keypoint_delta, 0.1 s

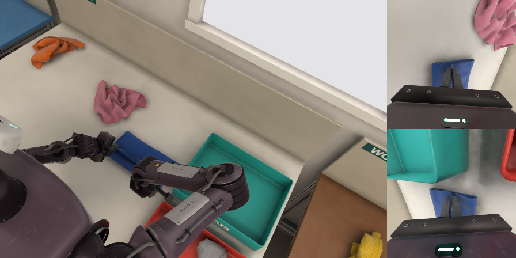R 0 1022 432, 31 82 48, -44 57 -70, 4. L -210 1023 558, 31 82 48, 44 -57 69, 4. Base. Camera 1872, 10 83 55, 99 -12 0

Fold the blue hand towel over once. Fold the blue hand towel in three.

R500500502498502498502497504 L500500500498503497502497503
